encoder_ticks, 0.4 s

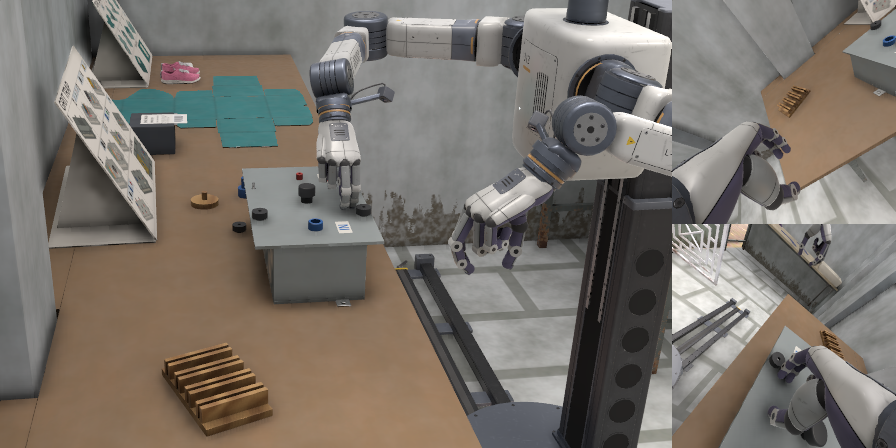R joints 88 31 -92 101 101 -52 -23, 487 17 132, 0 0 -100, 3 100 0, 41, tips 15 18 124, 23 73 125, 6 75 125, -10 40 66, -22 39 60. L joints 105 111 -90 124 85 -69 14, 379 480 219, 0 0 -100, -100 0 0, 42, tips 15 -18 124, 24 -76 126, 7 -75 126, -10 -40 66, -22 -40 59. Torso joints 657. Base. Camera 791 1525 752, -17 -90 -40, -98 18 3
3046,2396,999,3195,3199,1452,1785,41,15,18,124,23,73,125,6,75,125,-10,40,66,-22,39,60,3240,3314,1028,3462,3015,1268,2204,42,15,-18,124,24,-76,126,7,-75,126,-10,-40,66,-22,-40,59,657,0,0,2048

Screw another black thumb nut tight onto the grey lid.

3054,2414,986,3294,3139,1473,1884,42,15,17,124,24,75,125,6,76,125,-10,41,65,-21,39,60,3240,3315,1028,3462,3016,1268,2202,42,15,-18,124,24,-76,126,7,-76,126,-10,-40,65,-21,-40,59,657,0,0,2048
